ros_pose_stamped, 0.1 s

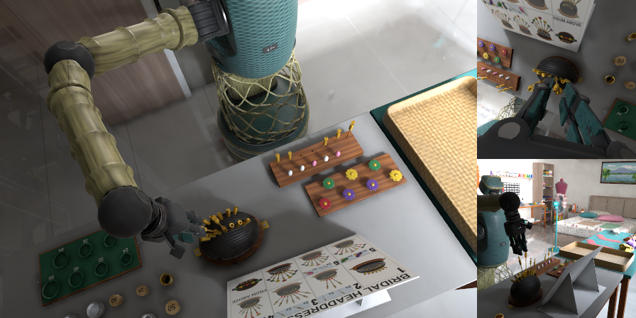R 812 -450 287, 0 25 -97, -1 -97 -25, 23. Base. Camera 1040 -317 1001, -44 4 -90, 35 93 -13
pose: {position: {x: 0.8122, y: -0.4502, z: 0.2866}, orientation: {x: -0.992, y: 0.005, z: 0.000, w: 0.125}}
gripper: {position: 0.0232}
base: {forward: 0.0000, left: 0.0000, turn_left: 0.000}

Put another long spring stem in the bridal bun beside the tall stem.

pose: {position: {x: 0.8046, y: -0.4308, z: 0.3198}, orientation: {x: -0.993, y: 0.005, z: 0.001, w: 0.117}}
gripper: {position: 0.0279}
